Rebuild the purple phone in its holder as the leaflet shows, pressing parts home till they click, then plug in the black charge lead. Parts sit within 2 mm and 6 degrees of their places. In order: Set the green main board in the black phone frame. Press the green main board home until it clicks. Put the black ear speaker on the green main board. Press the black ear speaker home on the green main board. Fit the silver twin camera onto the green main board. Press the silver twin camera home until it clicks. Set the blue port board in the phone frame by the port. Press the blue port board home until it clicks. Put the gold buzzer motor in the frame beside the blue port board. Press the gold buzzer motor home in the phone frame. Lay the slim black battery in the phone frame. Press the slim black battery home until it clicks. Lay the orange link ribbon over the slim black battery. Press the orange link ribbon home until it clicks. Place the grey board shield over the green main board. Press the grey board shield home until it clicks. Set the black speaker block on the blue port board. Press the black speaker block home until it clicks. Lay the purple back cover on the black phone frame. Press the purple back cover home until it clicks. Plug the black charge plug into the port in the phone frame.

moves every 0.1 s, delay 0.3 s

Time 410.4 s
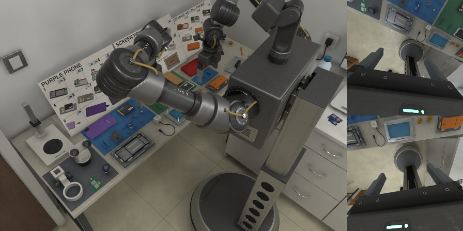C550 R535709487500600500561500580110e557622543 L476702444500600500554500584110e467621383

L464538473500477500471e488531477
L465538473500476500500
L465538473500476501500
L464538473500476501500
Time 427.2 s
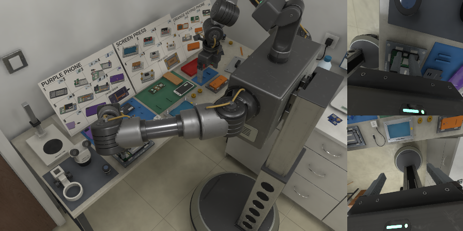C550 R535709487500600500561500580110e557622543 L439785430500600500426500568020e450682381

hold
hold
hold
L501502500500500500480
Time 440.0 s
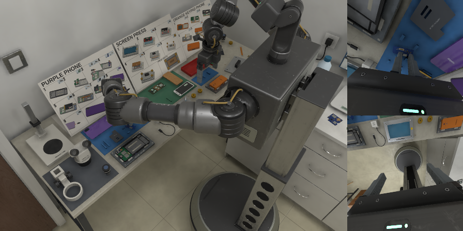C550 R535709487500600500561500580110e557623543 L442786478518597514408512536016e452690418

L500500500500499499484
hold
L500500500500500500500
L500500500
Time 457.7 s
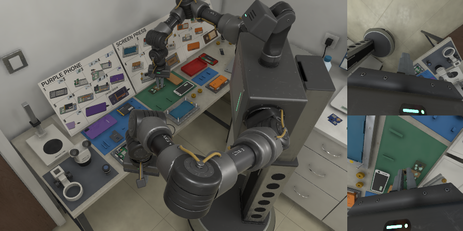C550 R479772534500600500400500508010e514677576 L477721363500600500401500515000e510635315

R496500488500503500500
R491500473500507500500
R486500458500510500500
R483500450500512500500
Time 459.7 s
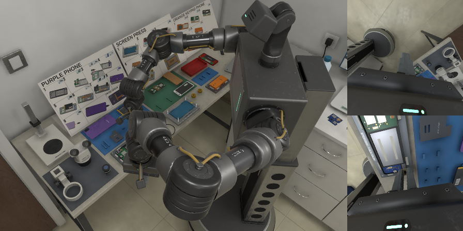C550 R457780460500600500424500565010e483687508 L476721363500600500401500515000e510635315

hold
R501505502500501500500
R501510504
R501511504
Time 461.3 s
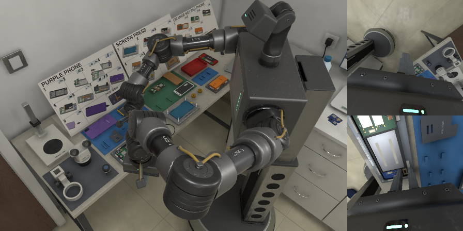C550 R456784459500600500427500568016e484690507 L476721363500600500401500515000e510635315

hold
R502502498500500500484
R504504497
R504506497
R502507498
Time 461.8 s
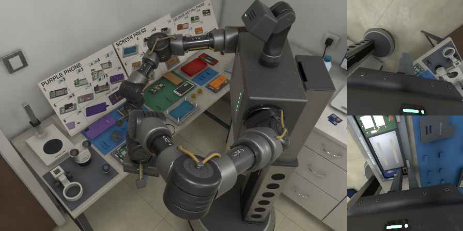C550 R456783459500600500427500568016e484689507 L476721363500600500401500515000e510635315

R500507499e500501496
R500508500
R500510500
R500513500
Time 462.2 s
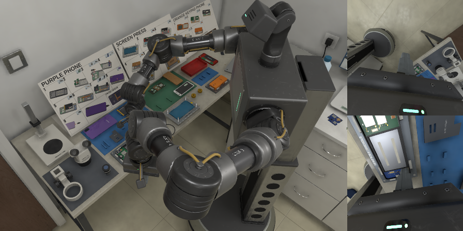C550 R458785458500600500427500568000e484691507 L477721363500600500401500515000e510635315

hold
R500513500
hold
hold
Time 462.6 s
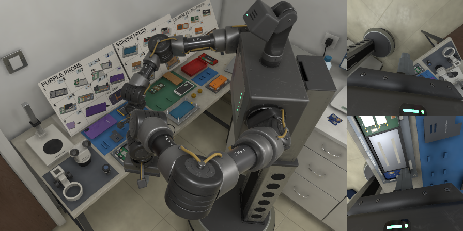C550 R458785458499600500427499568000e484690506 L477721363500600500401500515000e510635315

R500501501
R499490504500498499540
R495484512500488499540
R491484521499478500540
R489491530499470500540
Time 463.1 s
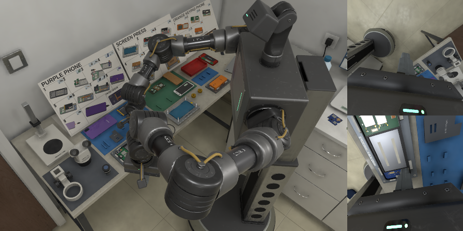C550 R458785458500600500427500568000e484690506 L477721363500600500401500515000e510635315

R487496534500467500540
R484499536500465500540
R484500534500465500540e501485515
R485500534500465500530
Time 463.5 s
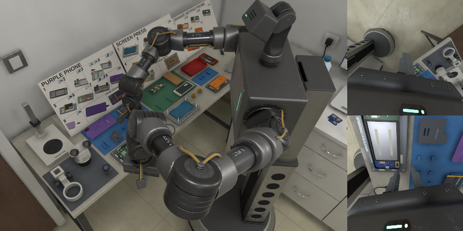C550 R454780465500600500412500547030e483685512 L477721363500600500401500515000e510635315

R486498534500466500500
R486498536500466500500
R485499536500465500500
R484500536500465500500e501497511
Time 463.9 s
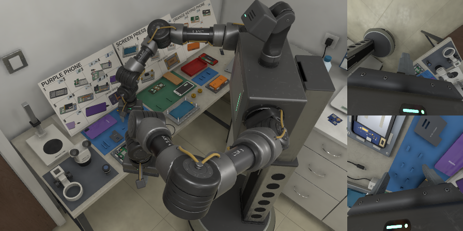C550 R447780480500600500400500495089e483680518 L476721363500600500401500515000e510635315

R485500533500466500500e503503511
R488500529500470501500e503504512
R490499525500475501500e502503510
R494500515501485500500e501503505
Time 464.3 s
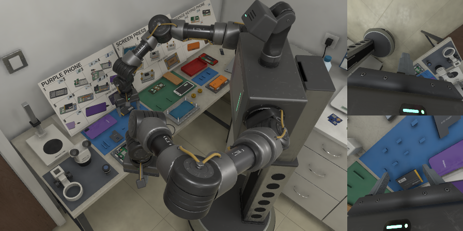C550 R441780494501600500414500450089e484677523 L477721363500600500401500515000e510635315

Re500502500 Le501501500
R500499500500499500500
hold
hold
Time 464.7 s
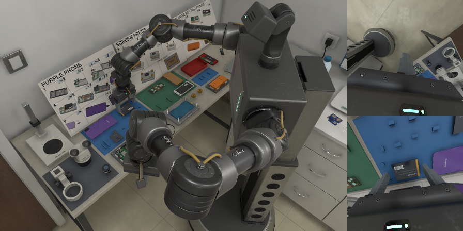C550 R437779502500600500431500427089e485678527 L477721363500600500401500515000e511635315

R497506503
R494512506500501500500
R494517506
R496516504
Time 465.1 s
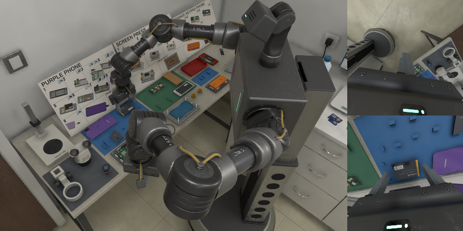C550 R437779502500600500432500427089e485679527 L477721363500600500401500515000e510635315

R498512501
R499508501e501510498
R500504500e501508500
hold
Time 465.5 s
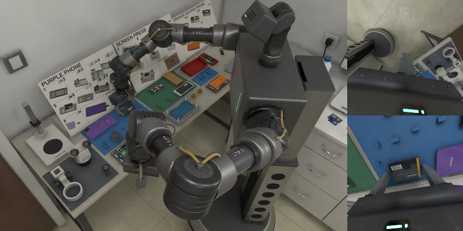C550 R435785504501600500431500427089e485683524 L476721363500600500401500515000e510635315

hold
hold
R500500500500500500481
hold
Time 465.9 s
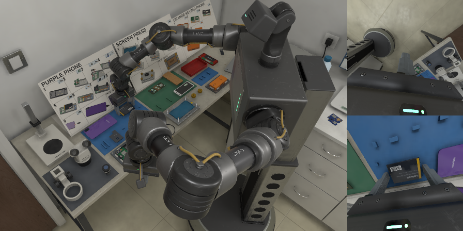C550 R435787504500600500431500427089e485686524 L476721363500600500401500515000e510635315

hold
hold
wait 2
R503497503
R504492503
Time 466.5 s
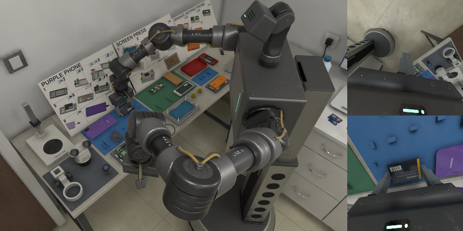C550 R434787504500600500431500427079e485686523 L476721363500600500401500515000e510635315

R504486503
R501483501
R500486500
hold
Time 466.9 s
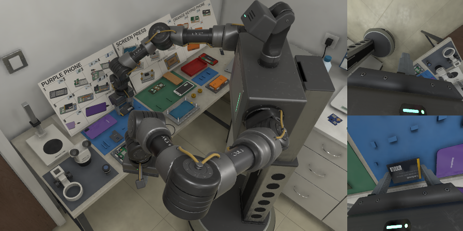C550 R434786504500600500431500427079e485686524 L476721363500600500401500515000e510635315

R499498499
hold
hold
R504497490
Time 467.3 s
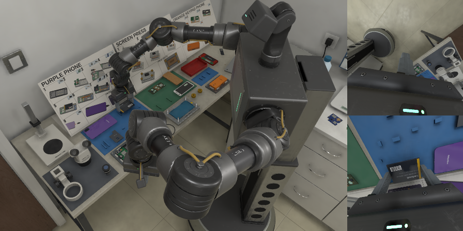C550 R435781505500600500431500427079e485682526 L477721363500600500401500515000e510635315

R507496477
R511496462
R513499453
R514500448
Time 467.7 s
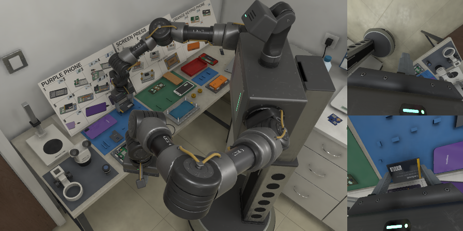C550 R435781503500600500431500427079e485682525 L477721363500600500401500515000e510635315

R515500448
R515499448500499500500
R515500448
R515500448
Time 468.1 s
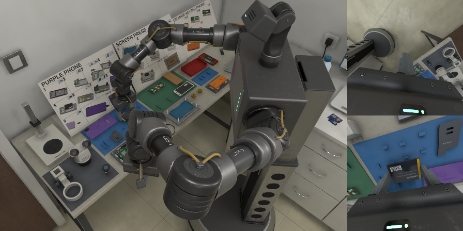C550 R440780486500600500431500427079e484682519 L477721363500600500401500515000e510635315

R515500448
R515499448
R514501451e502500460
R510506463e504504469
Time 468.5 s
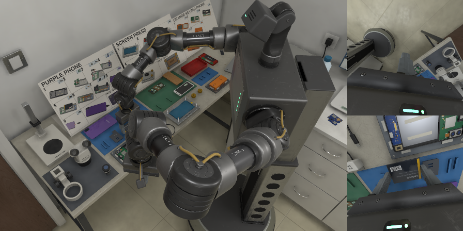C550 R447780466500600500432500427079e483683506 L477721363500600500401500515000e510635315

R506510478
R503509491
hold
hold
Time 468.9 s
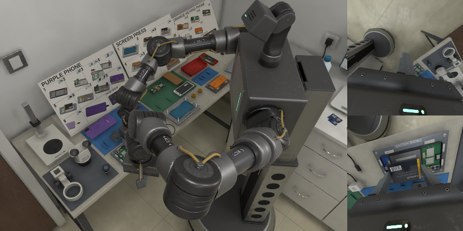C550 R452781447500600500432500427079e484684492 L477721363500600500401500515000e510635315

hold
hold
R500503500
R500506501
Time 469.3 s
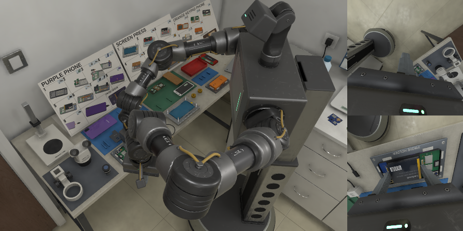C550 R453783445500600500432500427079e485687489 L476721363500600500401500515000e510635315

R500506501
R500502501500500501510
R500500500500500501506
hold
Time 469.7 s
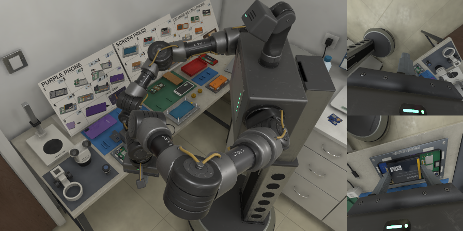C550 R453784445500600500432500427079e485687489 L477721363500600500401500515000e510635315

hold
hold
R501496500
R501492500
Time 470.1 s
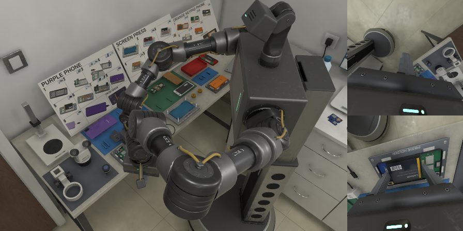C550 R453785445499600500432500427086e485688489 L477721363500600500401500515000e510635315

R500493500
hold
hold
R500500501500500500460
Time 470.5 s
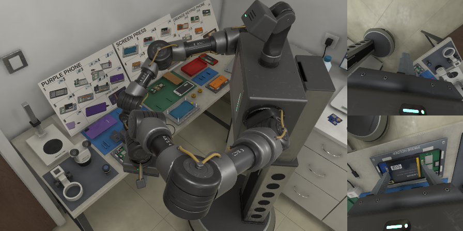C550 R453783445499600500432500427085e485687490 L476721363500600500401500515000e510635315

R500501500500500500460
R500501500500500500460
R501502500500500499460
R501503500500500500460
R500505500500500500460
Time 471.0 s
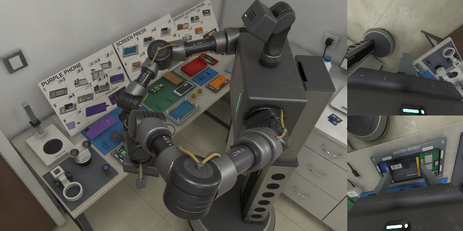C550 R453783445499600500432500427071e484686490 L476721363500600500401500515000e510635315

R500507500500500500460
R500507500500500500469
R501509500
R500511501
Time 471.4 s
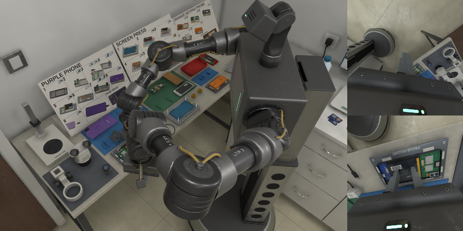C550 R453784445500600500432500427031e485687489 L477721363500600500401500515000e510635315

hold
R500511501
hold
hold
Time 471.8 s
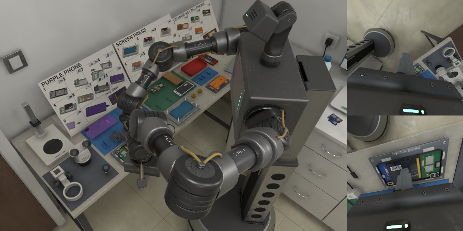C550 R453785445499600500432500427000e485688489 L477721363500600500401500515000e510635315

R501497504
R503484510
R508479527
R516482545
R521488557e499484563
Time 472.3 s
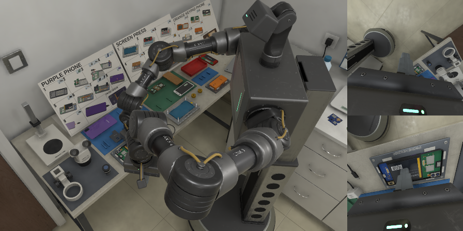C550 R454784445500600500432500427000e485688490 L477721363500600500401500515000e510635315

R520490559e503486562
R519491558
R519492556
R519491557
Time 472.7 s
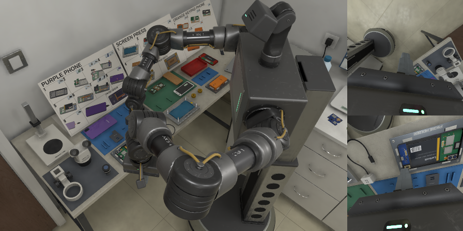C550 R459777463499600500432499427000e483681509 L477721363500600500401500515000e510635315

R520492558
R520492558
R520493557e525488550
R520496558
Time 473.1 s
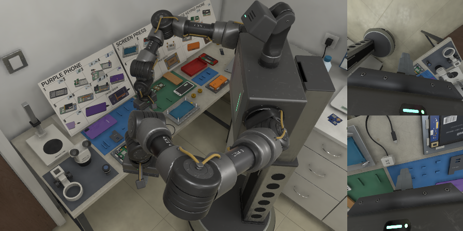C550 R466774486499600500432499427000e487677533 L476721363500600500401500515000e510635315

R519497557
R520500558
R520499556
R517500549
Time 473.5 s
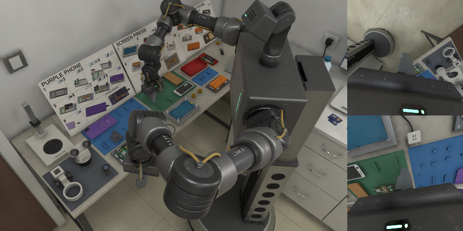C550 R472772506499600500432499427000e496673554 L476721363500600500401500515000e510635315

R513500539
R508500522
hold
R500500500
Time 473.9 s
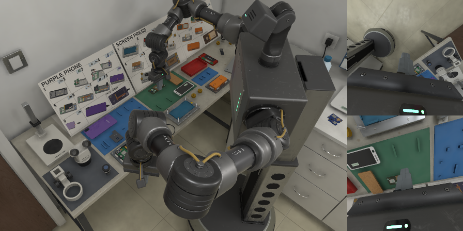C550 R480771531499600500432499427000e510673572 L477721363500600500401500515000e510635315

hold
hold
B500500497
B499500486
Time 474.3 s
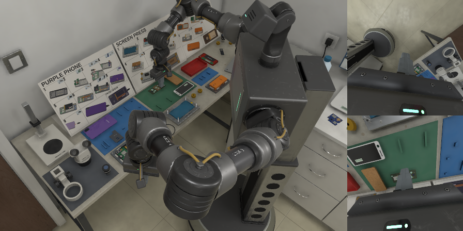C550 R481771534500600500432500427000e514673576 L476721363500600500401500515000e510635315

B497500470
R501500501 L500500502 B496500455
B495500443
L500499503 B494500433
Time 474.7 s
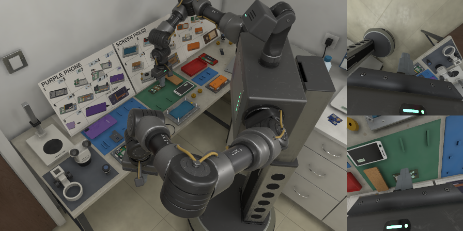C550 R484771537500600500430500429000e516673577 L475721366500600500402500517000e509635316

R501500502 B493500427
B493500424
B494500428
B494500433
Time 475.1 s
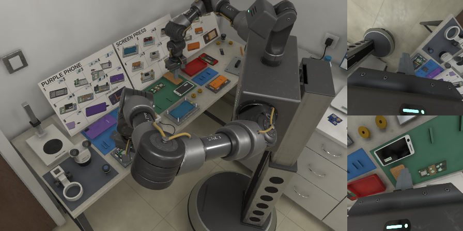C550 R504772554500600500419500442000e540673587 L466721387500600500406500534000e492635330

B495500440
B495500451
R499500499 B497500467
L500500498 B498500483
